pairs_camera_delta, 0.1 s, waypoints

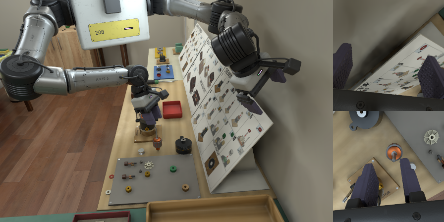R -48 27 838, 35 87 36, -46 49 -74, 33. L 256 -45 582, 64 58 51, -62 78 -10, 94. Base. Camera 1415, -5 -85 -53

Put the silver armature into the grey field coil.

R: position x=+3 y=+11 z=-4 rotation rx=-0.1 ry=+0.1 rz=-0.1 grip=-1 | L: position x=+0 y=+0 z=+1 rotation rx=+0.2 ry=-0.6 rz=+0.6 | base forward=+0 left=+0 turn_left=+0.0
